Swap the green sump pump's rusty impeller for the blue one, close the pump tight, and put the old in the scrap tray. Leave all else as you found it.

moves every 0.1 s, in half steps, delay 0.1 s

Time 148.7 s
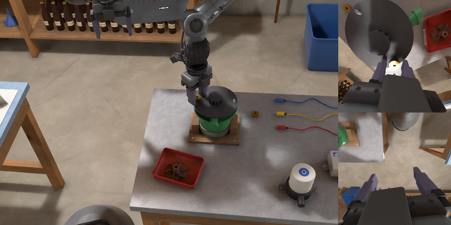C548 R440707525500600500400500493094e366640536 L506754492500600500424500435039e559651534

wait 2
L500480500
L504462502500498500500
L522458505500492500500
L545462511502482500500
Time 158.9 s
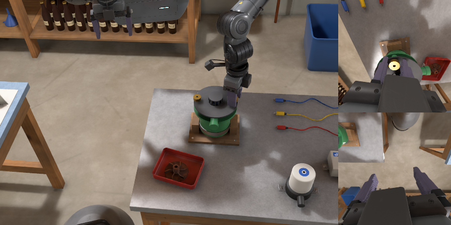C548 R440707525500600500400500493094e366640536 L537754488500600500453500412033e579659544

L500498500500452500500
L500496500500408500500
L500498500500390500500e508512500
L500500500500388500500
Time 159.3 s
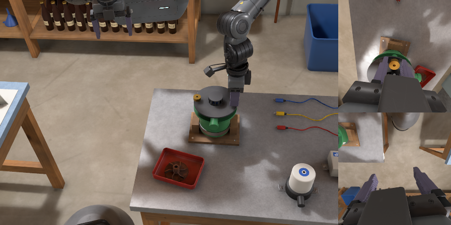C548 R440707525500600500400500493094e366640536 L537753488500600500509500400033e581661544

L498500500500388500500
L500500500500388500500e506512498
L500500500500388500500
L500500500500388500500
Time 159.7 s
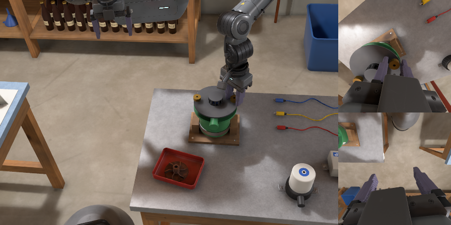C548 R440707525500600500400500493094e366640536 L537753488500600500582500442033e582664543

L500502500500386500500
L500500500500386498500e496494500
L500500500500388500500e494486502
L500498500500388500500
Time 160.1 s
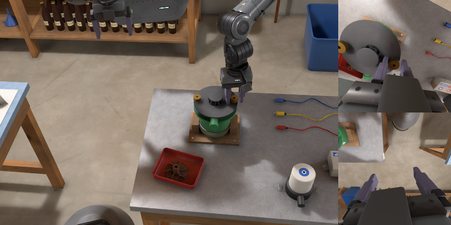C548 R440707525500600500400500493094e366640536 L537753488500600500597500526033e582665543

L500500500500388500500e500502500
L500500500500388500500e496492502
L500500502500388500500
L500500500500388500500e504508498
